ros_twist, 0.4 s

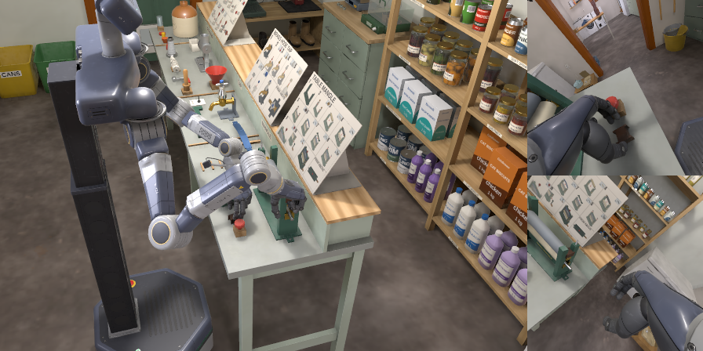R 430 -443 322, 0 0 -100, 97 26 0, 40, tips 15 20 124, 23 74 125, 6 75 125, -10 40 66, -21 39 59. L 357 -106 49, -13 -2 -99, -18 98 0, 42, tips 15 -18 124, 24 -75 125, 6 -75 125, -10 -40 66, -22 -39 60. Base. Camera 45 -1409 1243, 25 75 -61, 96 -29 2

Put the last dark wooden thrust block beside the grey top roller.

right_twist: {linear: {x: 0.000, y: 0.000, z: 0.000}, angular: {x: 0.00, y: 0.00, z: 0.00}}
right_gripper: {position: 0.040}
right_thumb: {thumb_x: 0.000, thumb_y: 0.000, thumb_z: 0.000}
right_index: {index_x: 0.000, index_y: 0.000, index_z: 0.000}
right_middle: {middle_x: 0.000, middle_y: 0.000, middle_z: 0.000}
right_ring: {ring_x: 0.000, ring_y: 0.000, ring_z: 0.000}
right_little: {little_x: 0.000, little_y: 0.000, little_z: 0.000}
left_twist: {linear: {x: 0.002, y: 0.002, z: -0.053}, angular: {x: 0.00, y: 0.00, z: 0.00}}
left_gripper: {position: 0.041}
left_thumb: {thumb_x: 0.000, thumb_y: 0.000, thumb_z: 0.000}
left_index: {index_x: 0.000, index_y: 0.000, index_z: 0.000}
left_middle: {middle_x: 0.000, middle_y: 0.000, middle_z: 0.000}
left_ring: {ring_x: 0.000, ring_y: 0.000, ring_z: 0.000}
left_little: {little_x: 0.000, little_y: 0.000, little_z: 0.000}
cmd_vel: {linear: {x: 0.000, y: 0.000}, angular: {z: 0.000}}
